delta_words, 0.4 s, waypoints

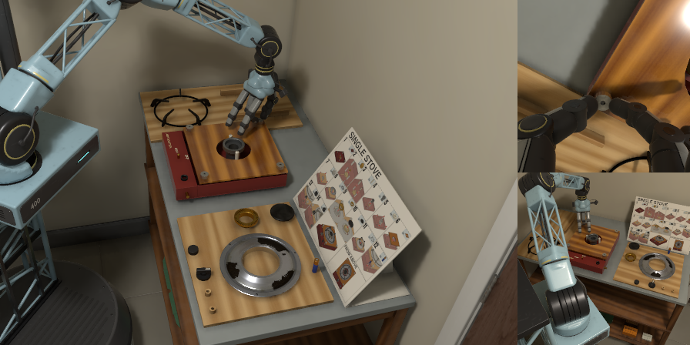R 94 1141 1609, 0 100 0, -73 0 -69, 13, tips 0 -19 175, 30 112 166, 0 17 177, -30 112 167. Base. Camera 1247, 5 65 75, 100 -8 0

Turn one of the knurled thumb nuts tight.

R cw 3 open 4t500498500i500501500m500502500r500501499
